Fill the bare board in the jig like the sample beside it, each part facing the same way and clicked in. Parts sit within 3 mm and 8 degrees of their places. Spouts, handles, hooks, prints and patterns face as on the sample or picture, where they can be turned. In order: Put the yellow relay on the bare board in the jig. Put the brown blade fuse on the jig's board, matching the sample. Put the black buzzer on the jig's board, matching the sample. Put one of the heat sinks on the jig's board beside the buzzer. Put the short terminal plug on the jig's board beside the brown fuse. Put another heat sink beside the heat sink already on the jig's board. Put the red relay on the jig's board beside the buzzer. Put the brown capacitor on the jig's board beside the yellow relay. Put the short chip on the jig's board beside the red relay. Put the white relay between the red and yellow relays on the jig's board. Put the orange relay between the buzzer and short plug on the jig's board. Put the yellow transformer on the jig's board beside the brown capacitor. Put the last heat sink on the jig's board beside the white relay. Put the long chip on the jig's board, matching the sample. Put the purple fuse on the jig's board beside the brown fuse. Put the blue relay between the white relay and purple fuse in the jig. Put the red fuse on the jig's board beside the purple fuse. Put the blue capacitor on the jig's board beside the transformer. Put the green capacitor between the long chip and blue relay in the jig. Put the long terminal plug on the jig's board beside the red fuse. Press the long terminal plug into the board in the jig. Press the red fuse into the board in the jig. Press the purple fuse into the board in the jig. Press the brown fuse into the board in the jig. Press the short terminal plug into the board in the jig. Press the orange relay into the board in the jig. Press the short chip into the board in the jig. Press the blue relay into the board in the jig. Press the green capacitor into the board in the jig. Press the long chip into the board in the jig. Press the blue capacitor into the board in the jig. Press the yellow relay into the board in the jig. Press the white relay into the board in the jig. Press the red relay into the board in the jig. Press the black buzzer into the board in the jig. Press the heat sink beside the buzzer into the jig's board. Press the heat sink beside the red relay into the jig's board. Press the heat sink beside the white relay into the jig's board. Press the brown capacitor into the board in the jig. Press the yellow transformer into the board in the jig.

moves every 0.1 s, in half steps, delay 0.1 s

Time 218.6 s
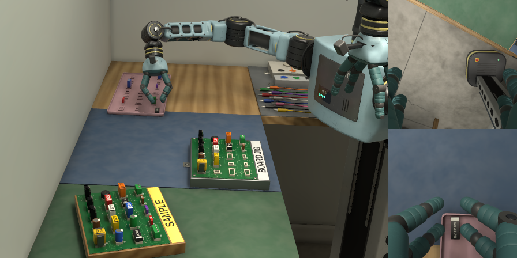C523 R474666702511585449401512498018t519483631i519517631m481517631r481482631e541621752 L585594523500600500456500590112t519566631i519434631m481434631r481566631e648575547

hold
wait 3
R503498497
hold
hold
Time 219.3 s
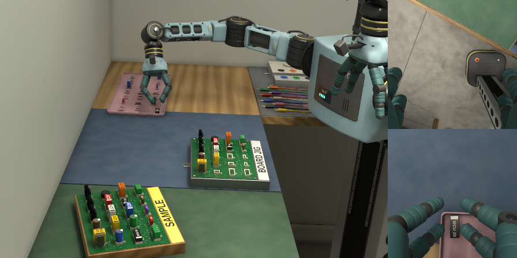C523 R474667702511586449401512498018t519483631i519517631m481517631r481482631e541621752 L585594523500600500456500590112t519566631i519434631m481434631r481566631e648575547

R503498500
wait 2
R503510500t500499500i500502500m500501500r500499500
R503522500
R501532501t500499500
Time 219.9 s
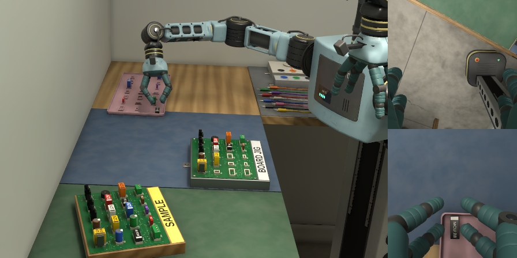C523 R474668702511586449401512498020t519482631i519518631m481518631r481482631e541621752 L585594523500600500456500590112t519566631i519434631m481434631r481566631e648575547

R501534501
R501528501
R503520500
hold
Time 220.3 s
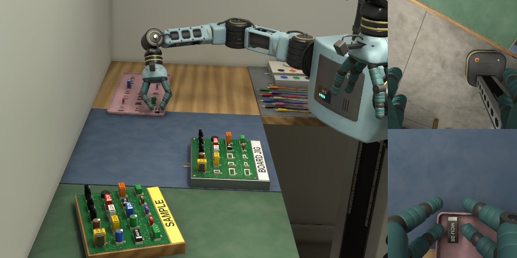C523 R474673702511586449401512498021t519482631i519519631m481518631r481482631e541622752 L585594523500600500456500590112t519566631i519434631m481434631r481566631e648575547

hold
hold
Rt500506500i500495500m500496500r500504500
hold
Rt500506500i500495500m500496500r500504500
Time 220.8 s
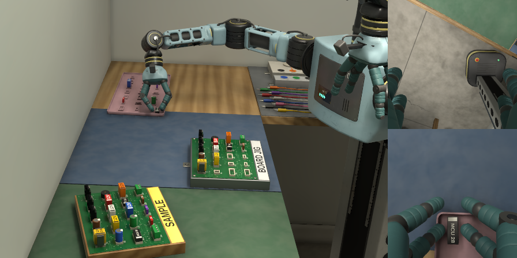C523 R474674702511586449401512498016t519485631i519517631m481517631r481484631e541622752 L585594523500600500456500590112t519566631i519434631m481434631r481566631e648575547

Rt500506500i500495500m500496500r500504500
Rt500506500i500495500m500496500r500504500
Rt500506500i500495500m500501500r500499500
Rt500505500i500495500m500501500r500499500
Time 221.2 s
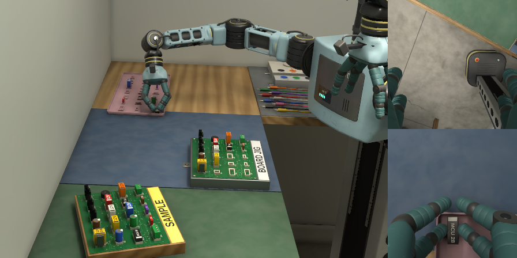C523 R474674702511586449401512498001t519493631i519510631m481514631r481486631e541622752 L585594523500600500456500590112t519566631i519434631m481434631r481566631e648575547

Ri500495500
Rt500502499i500499499m500498499r500502499
Rt500504498i500494498m500493498r500507498
R503494500t500505498i500494497
R503480500
